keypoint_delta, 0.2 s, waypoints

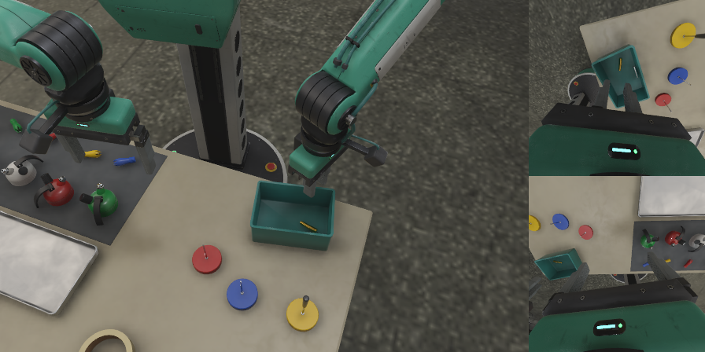R -241 519 404, 0 100 0, -98 0 19, 110. L 94 634 436, 2 100 1, -67 2 -74, 26. Camera 791, 0 81 58, 100 0 0

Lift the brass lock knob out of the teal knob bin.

R500500500501500500501500500 L490541502501500496494501502
